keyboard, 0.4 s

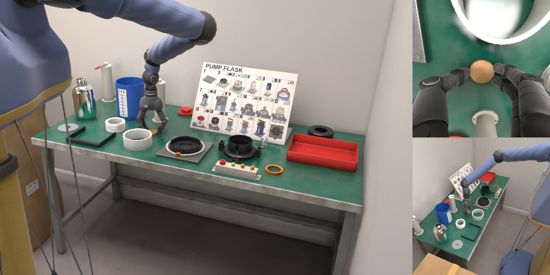R -242 823 1806, 0 100 0, -97 0 26, 46, tips 0 -35 176, 15 34 178, -15 34 178. Base. Camera 846, 1 43 90, 100 -2 0

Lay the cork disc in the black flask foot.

> d28 r35 s29 x15
